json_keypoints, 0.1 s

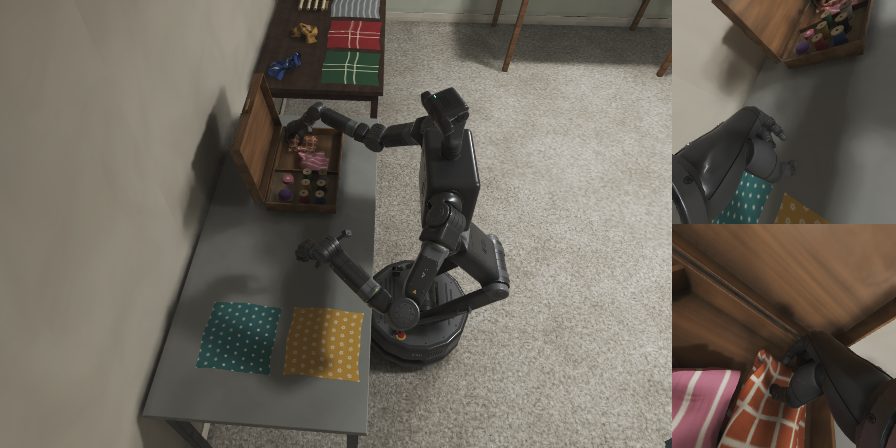R 631 -502 826, 7 0 -100, 99 -7 7, 23, tips 16 21 124, 15 74 125, 6 43 74, -10 40 66, -21 39 60. L 458 252 952, 0 0 -100, -71 71 0, 22, tips 15 -21 125, 15 -72 126, 7 -44 74, -10 -40 66, -21 -39 59. Base. Camera 288 1175 2336, 6 -62 -78, -100 -7 -2
{"right": {"points": [621.9, -502.1, 945.7, 609.6, -500.9, 824.4, 652.1, -503.9, 827.6], "thumb": [15.8, 20.7, 124.3], "index": [14.7, 73.7, 125.4], "middle": [6.5, 43.2, 74.4], "ring": [-10.1, 40.0, 66.1], "little": [-21.1, 39.1, 59.5]}, "left": {"points": [457.3, 252.0, 1072.2, 442.9, 267.0, 952.1, 472.8, 237.2, 952.2], "thumb": [14.9, -20.7, 124.7], "index": [14.7, -72.3, 125.8], "middle": [6.7, -43.8, 73.9], "ring": [-9.7, -40.1, 66.1], "little": [-21.5, -38.8, 59.1]}, "base": [0.0, 0.0, 0.000]}

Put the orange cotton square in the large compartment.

{"right": {"points": [621.2, -502.4, 943.6, 615.8, -501.3, 821.9, 657.1, -504.3, 827.3], "thumb": [15.2, 21.2, 124.3], "index": [14.7, 73.8, 125.3], "middle": [6.5, 43.7, 73.7], "ring": [-10.2, 40.0, 65.9], "little": [-20.8, 39.0, 59.6]}, "left": {"points": [457.6, 251.9, 1071.9, 443.3, 266.9, 951.9, 473.1, 237.2, 952.0], "thumb": [15.0, -20.5, 124.8], "index": [14.6, -72.4, 125.8], "middle": [6.6, -43.7, 73.9], "ring": [-9.7, -40.1, 66.2], "little": [-21.0, -38.9, 58.9]}, "base": [0.0, 0.1, 0.000]}
